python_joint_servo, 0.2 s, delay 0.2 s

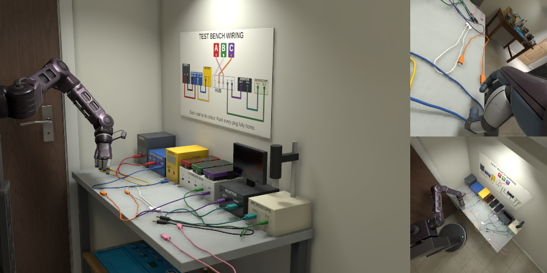R joints 109 14 134 105 25 45 -61, 236 -436 50, 0 0 -100, -100 8 0, 18, tips 14 18 90, 14 61 91, 6 36 62, -8 34 55, -18 33 50. Torso joints 641. Base. Camera -1514 -351 523, 95 -25 -19, -26 -97 0
arm.servo_j([1.894, 0.248, 2.339, 1.834, 0.435, 0.793, -1.060])
arm.gripper.move(0.018)
arm.move_thumb(0.014, 0.018, 0.090)
arm.move_index(0.014, 0.061, 0.091)
arm.move_middle(0.006, 0.036, 0.062)
arm.move_ring(-0.008, 0.034, 0.055)
arm.move_little(-0.018, 0.033, 0.050)
torso.move(0.641)
base.move(0.000, 0.000, 0.000)

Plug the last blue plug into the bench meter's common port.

arm.servo_j([1.928, 0.232, 2.313, 1.853, 0.421, 0.814, -1.067])
arm.gripper.move(0.019)
arm.move_ring(-0.008, 0.034, 0.054)
arm.move_little(-0.017, 0.033, 0.049)
